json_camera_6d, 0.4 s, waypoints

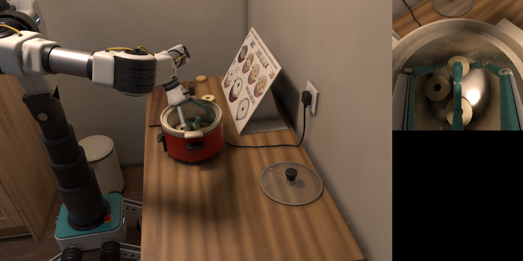R 14 26 1252, 46 86 22, -86 50 -13, 81, tips 0 -49 200, 41 26 200, 38 -22 122. Camera 807, -9 -81 -58
{"arm": {"position": [0.014, 0.026, 1.252], "rotation": [0.217, 0.129, -0.968, -0.859, 0.495, -0.127], "gripper": 0.081, "thumb": [0.000, -0.049, 0.200], "index": [0.041, 0.026, 0.200], "middle": [0.038, -0.022, 0.122]}}

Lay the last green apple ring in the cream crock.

{"arm": {"position": [0.010, 0.009, 1.241], "rotation": [0.217, 0.129, -0.968, -0.859, 0.495, -0.127], "gripper": 0.079, "thumb": [0.000, -0.047, 0.200], "index": [0.041, 0.025, 0.200], "middle": [0.038, -0.021, 0.122]}}
